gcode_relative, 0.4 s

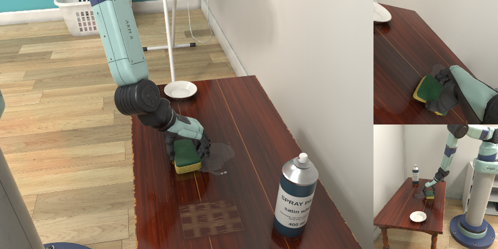R 467 131 473, 0 0 -100, 97 25 0, 49, tips 16 11 125, 21 75 126, 4 74 125, -13 71 122, -28 85 109. Camera 382 -581 1095, 10 80 -60, 99 -15 -3

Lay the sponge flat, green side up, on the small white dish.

G91 G1 X41.4 Y-35.6 Z10.9 A0.0 B0.0 C0.0 S33.5
